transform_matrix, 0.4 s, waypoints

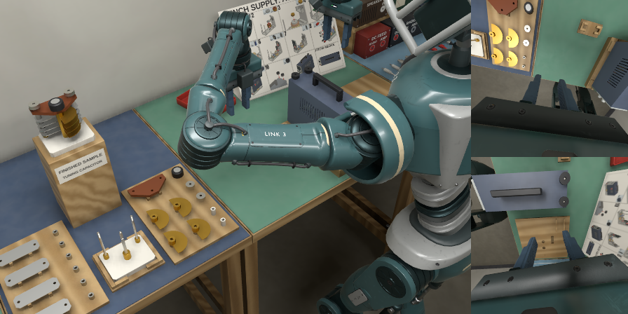R 447 -81 284, 2 0 -100, 98 18 2, 50. L 373 298 271, 0 0 -100, 0 -100 0, 34. Base. Camera -458 839 1001, 63 -40 -67, -57 -82 -4
right matrix: -0.183 0.983 0.017 0.447 0.983 0.183 -0.002 -0.081 -0.005 0.017 -1.000 0.284; gripper: 0.050
left matrix: 1.000 0.003 0.001 0.373 0.003 -1.000 0.000 0.298 0.001 0.000 -1.000 0.271; gripper: 0.034
base: 0.000 0.000 0.000

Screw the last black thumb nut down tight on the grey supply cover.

right matrix: -0.396 0.918 0.013 0.418 0.918 0.396 -0.005 -0.152 -0.010 0.010 -1.000 0.287; gripper: 0.055
left matrix: 1.000 0.003 0.001 0.373 0.003 -1.000 0.001 0.298 0.001 -0.001 -1.000 0.271
